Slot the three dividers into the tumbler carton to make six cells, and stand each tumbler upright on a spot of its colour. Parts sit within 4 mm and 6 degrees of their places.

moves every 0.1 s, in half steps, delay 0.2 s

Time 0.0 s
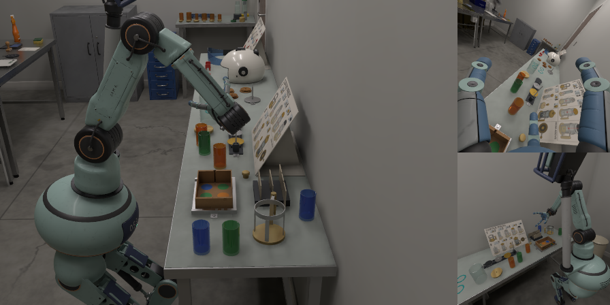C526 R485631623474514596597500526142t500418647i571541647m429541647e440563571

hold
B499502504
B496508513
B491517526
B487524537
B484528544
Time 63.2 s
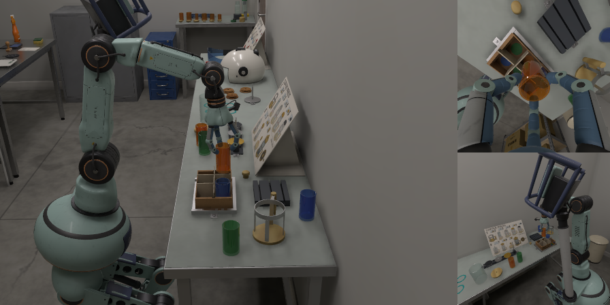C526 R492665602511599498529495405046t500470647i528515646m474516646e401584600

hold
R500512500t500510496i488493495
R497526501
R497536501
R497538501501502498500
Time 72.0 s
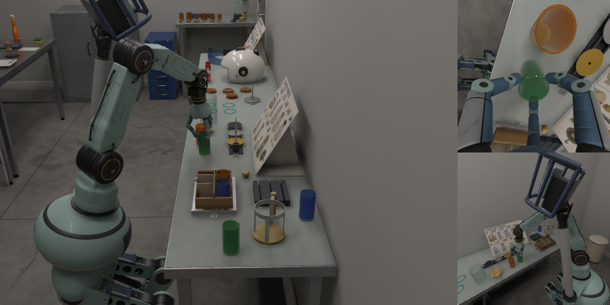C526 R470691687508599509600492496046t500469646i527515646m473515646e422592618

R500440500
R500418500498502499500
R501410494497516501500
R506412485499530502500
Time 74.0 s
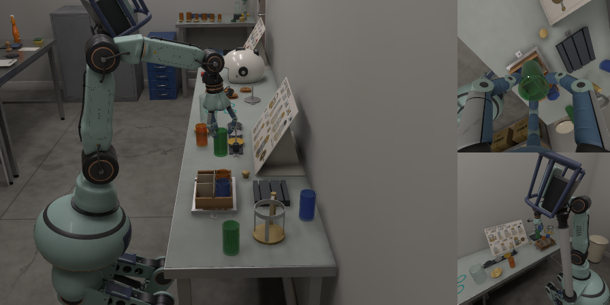C526 R490661620510599498541494409046t500469646i527515646m473515646e402584598

R502514496498506499500
R500506500498504499500t500510497i490493496m510494497
hold
hold
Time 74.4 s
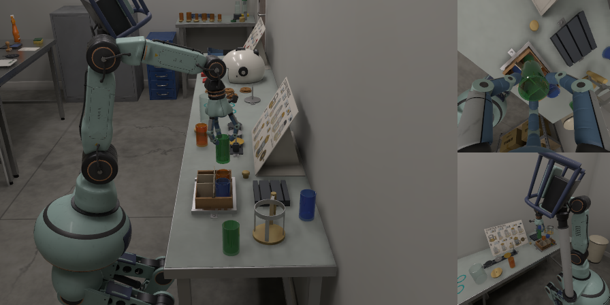C526 R491664617510599496535493407046t500469646i527515646m473515646e403585598

hold
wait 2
R499512497503500499500
R499524497
R499534497502500501500
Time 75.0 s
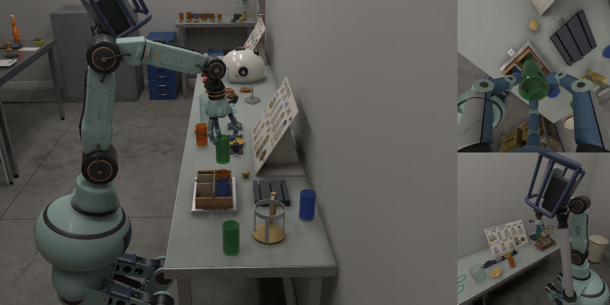C526 R491665617511599496535493407046t500469646i527515646m473515646e403585598

R499542497502500501500
R501538498503500499500
R498534499
R498538499
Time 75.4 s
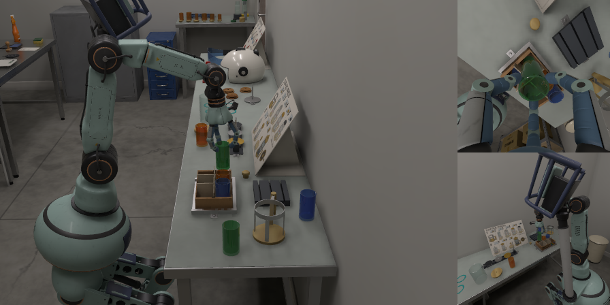C526 R491673617510599498535494406046t500469646i527515646m473515646e405585599

R500544500
R500548500
R500546500
R500538500
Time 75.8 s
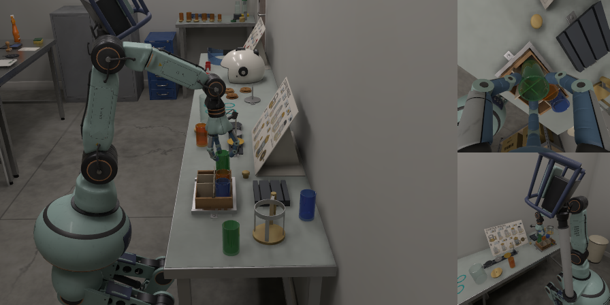C526 R491682617511599498535495406046t500469646i527515646m473515646e408586600

R500528500
R499520502
R499514502
R500508500
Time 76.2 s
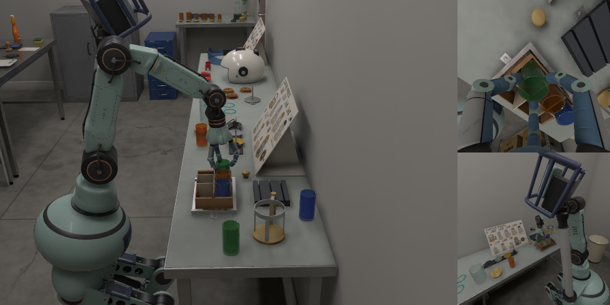C526 R491690617511599498535495406046t500469646i527515646m473515646e411586600

hold
hold
R500500500
hold
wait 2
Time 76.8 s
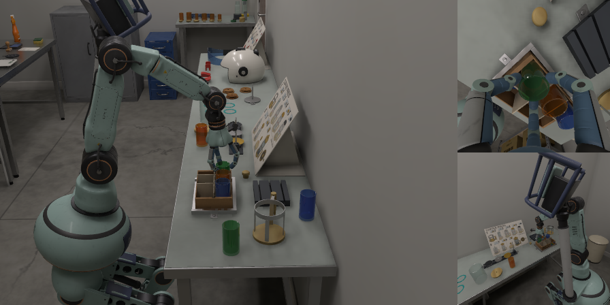C526 R491691617511599498535495406048t500468646i528515646m473516646e412586601

R500500500
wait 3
Rt500509497i490493497m509493497
Rt500504499i495497499m504497499
Rt500499500i501500500m500501500
Rt500498500i502501500m498501500
Rt500496500i504502500m496502500
Rt500494500i505504500m494503500
Rt500494500
hold
Rm498501500
R500492500
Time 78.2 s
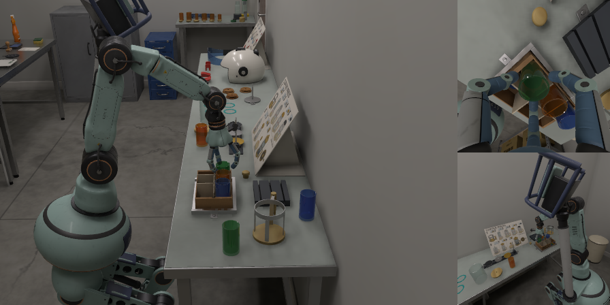C526 R491691617511599498535495406060t500461646i533519646m467519646e412586601

R500480500
R501462498500496500500
R502446496498490499500
R516442488496482495500
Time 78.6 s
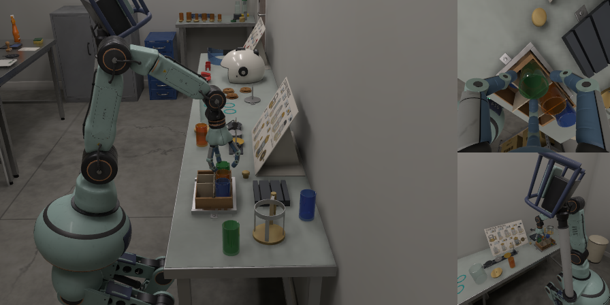C526 R491688617511599499535495407062t500460646i534519646m466519646e410586600

R537446472495474493500
R559464457494470490500
R574488447493470492500
R581500441491470491500
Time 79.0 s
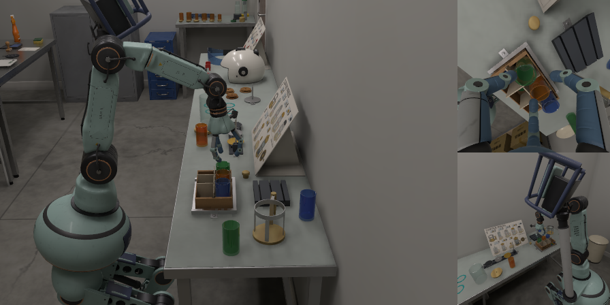C526 R497676613515599498549490414062t500460646i534519646m466519646e408586600

R585502439491470491500
R582502440491470491500
R582502440490470490500
R583502438490470490500
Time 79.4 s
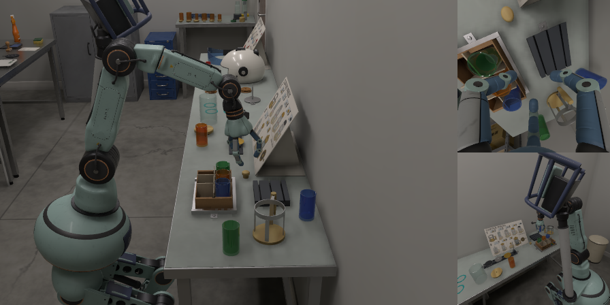C526 R515675600522598497567482428062t500460646i534519646m466519646e421589600

R583502438490470490500
R582502440488470489500
R582502440487470491500
R581502441487472491500
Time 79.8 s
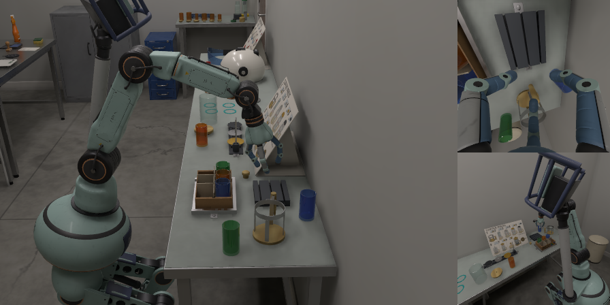C526 R534675586529595495580473447062t500460646i534519646m466519646e434595597

R582502440487472491500
R576504443487472491500
R568512450489474492500
R547518466490480493500
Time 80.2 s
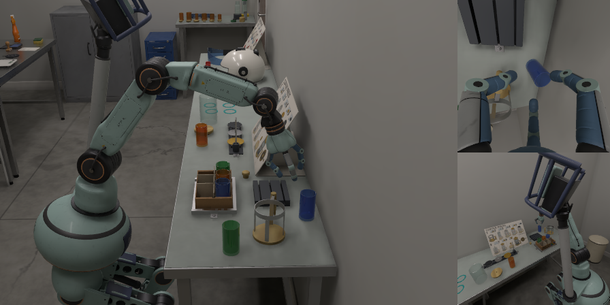C526 R552675573536593494588464469062t500460646i534519646m466519646e447604592

R521522486491486495500
R505516496
R501508498499498497500
R500504500
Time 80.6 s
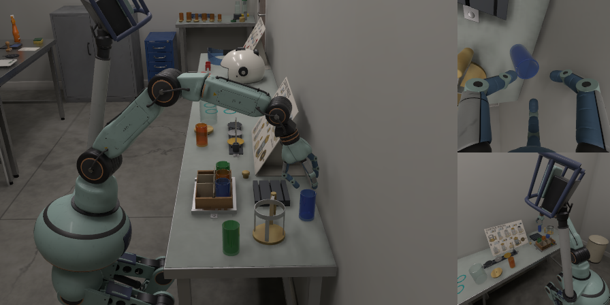C526 R560679567541591493590459484062t500460646i534519646m466519646e452609589

hold
hold
R500500500
hold
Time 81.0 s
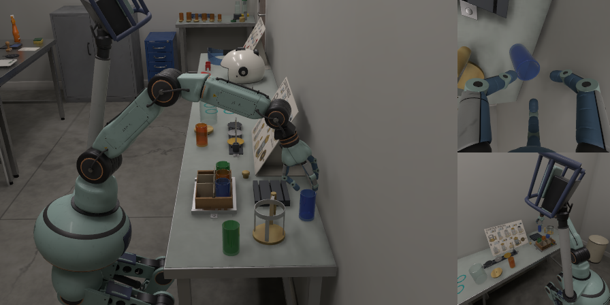C526 R561680567541591493589458484062t500460646i534519646m466519646e452609589

hold
R497510505
R494524511498500499500
R495542509
R498552504
R499548502
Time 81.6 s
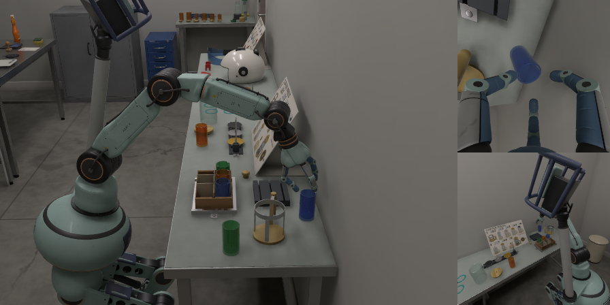C526 R560683569542590492589457484062t500460646i534519646m466519646e451608590

R499532502
R500516500
hold
hold
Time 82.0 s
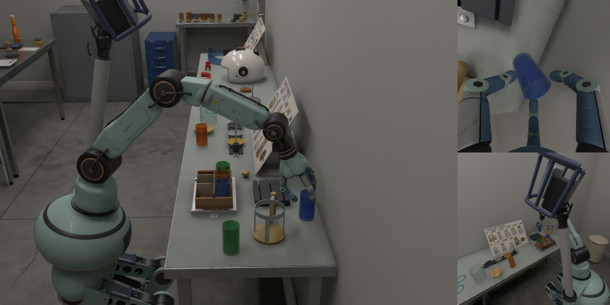C526 R560692569542590492589457484062t500460646i534519646m466519646e453610590

hold
Rt500511500i490495500m510495500
hold
Rt500501500i498499500m501499500
Rt500500499i496498498m503498498
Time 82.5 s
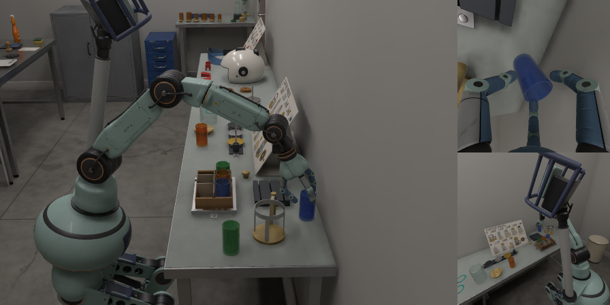C526 R560693569542590492589457484053t500466646i530518647m470517646e453610590

Rt500504498i491495497m509495497
Rt500507497i489493496m511494496
Rm510495497
Rt500506498
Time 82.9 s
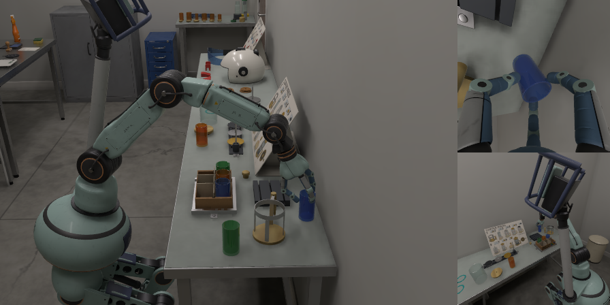C526 R560693569542591492589457484049t500467646i528516646m471516646e453610590

Ri490495497
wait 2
R500484500
R500466500
R500438500t500505499i490496497m510497497
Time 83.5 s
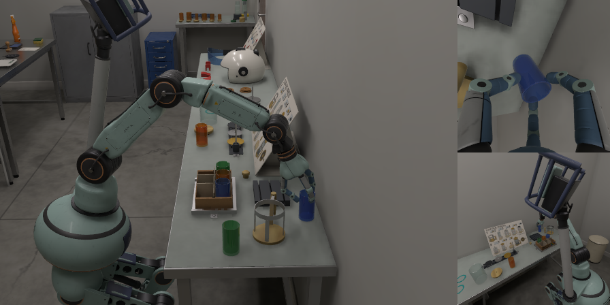C526 R560692569542591492589458484048t500468645i528515646m472515645e453610590

R499414502500498500500
R490400506499494502500
R477402513499490502500
R451418528501488503500
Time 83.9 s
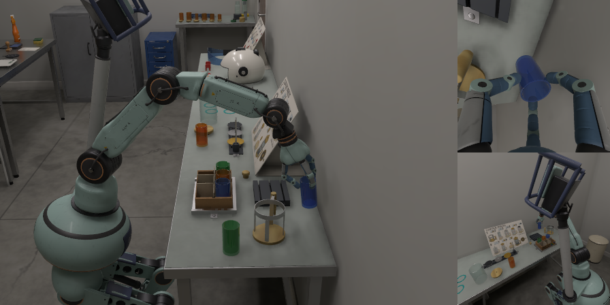C526 R559675570541591493590458486048t500468645i528515646m472514645e449606591

R428444541501486503500
R414470549499488502500m510498498
R408488553501490503500i489496497
R405496554501490503500
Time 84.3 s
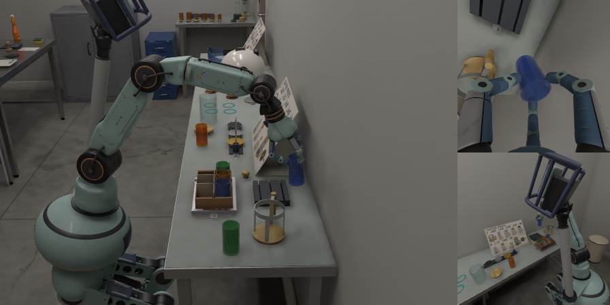C526 R544662578541591496591459495048t500468645i528515646m472515645e435596595

R405498554501490503500m510498497
R405498554501488503500
R405498554500488504500
R407498555500490504500i489496496
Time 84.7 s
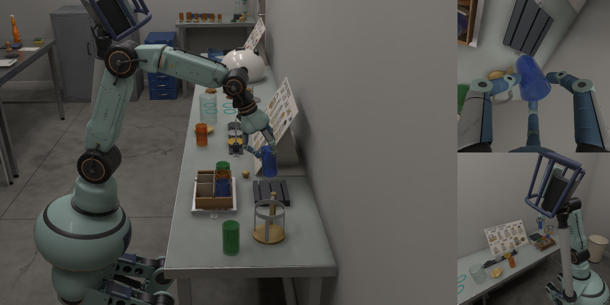C526 R523661590540591500591460502048t500468645i528516646m472515646e414587599

R405498554501490503500
R405498554501490503500m510498497
R408498553501490503500i489497497
R407498555501490503500
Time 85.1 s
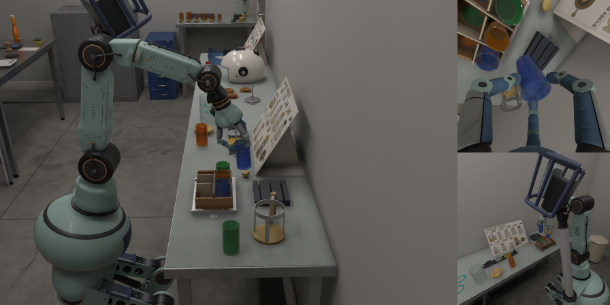C526 R502661601539592503591461510048t500468645i528516646m472515646e394584600

R407498555501490503500
R414502549502490501500
R424508543502490501500
R450516530501492503500m511498497
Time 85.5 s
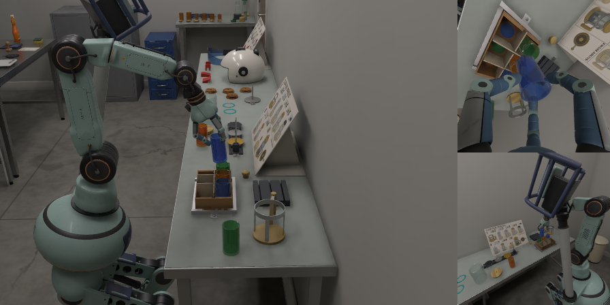C526 R482662613539592506591461516048t500469645i528516646m472515646e375584594

R479522514
R495516504501498503500
R499508502
hold
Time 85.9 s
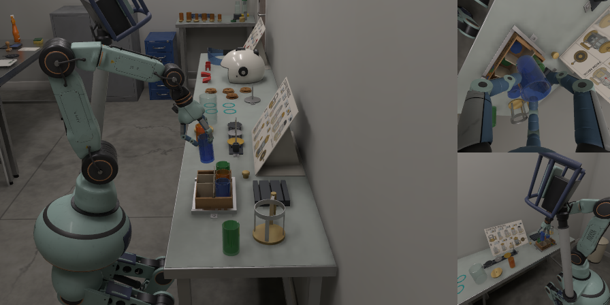C526 R475665617537592507590462520048t500469645i528516646m472515646e371585590

hold
hold
Ri488496496
Rt500503499
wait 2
R498510499500500504500
R499522497500500509500
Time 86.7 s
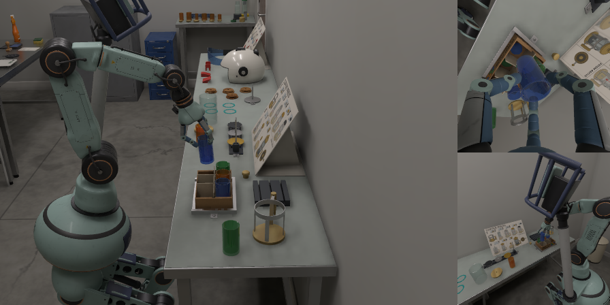C526 R475666617537593508590462520048t500469645i528516646m472515646e372585590

R501534498500500509500
R500540500498500508500
R500538500
R500534500
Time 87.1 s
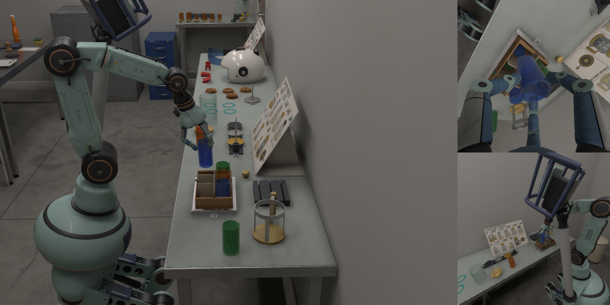C526 R475672616532595507592467520048t500468645i528516646m472515646e377584592

R498538499
R500544500
R500548500i488497496
R500546500
